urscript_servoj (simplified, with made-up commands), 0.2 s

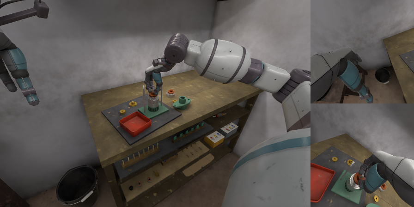R joints -6 83 55 119 67 -74 41, 622 -560 138, 2 -1 -100, 96 -27 2, 18, tips 21 39 151, 33 78 153, 8 77 153. L joints 141 20 -80 103 70 -96 81, 721 -110 283, 0 0 -100, -100 0 0, 119, tips 22 14 152, 30 -130 154, 6 -130 154. Torso joints 278. Camera 233 -71 449, 52 -67 -53, -79 -61 0
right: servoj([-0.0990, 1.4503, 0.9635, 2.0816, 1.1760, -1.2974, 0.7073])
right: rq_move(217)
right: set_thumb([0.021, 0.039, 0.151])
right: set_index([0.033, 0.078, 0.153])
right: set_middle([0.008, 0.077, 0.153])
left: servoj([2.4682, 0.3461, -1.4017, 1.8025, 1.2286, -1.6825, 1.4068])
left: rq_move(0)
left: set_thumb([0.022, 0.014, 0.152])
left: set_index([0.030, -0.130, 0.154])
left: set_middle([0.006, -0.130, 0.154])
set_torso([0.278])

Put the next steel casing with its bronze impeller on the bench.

right: servoj([-0.1014, 1.4518, 0.9591, 2.0840, 1.1723, -1.2959, 0.7165])
right: rq_move(149)
right: set_thumb([0.021, 0.020, 0.154])
right: set_index([0.033, 0.095, 0.155])
right: set_middle([0.009, 0.095, 0.155])
left: servoj([2.4678, 0.3456, -1.4020, 1.8012, 1.2284, -1.6822, 1.4061])
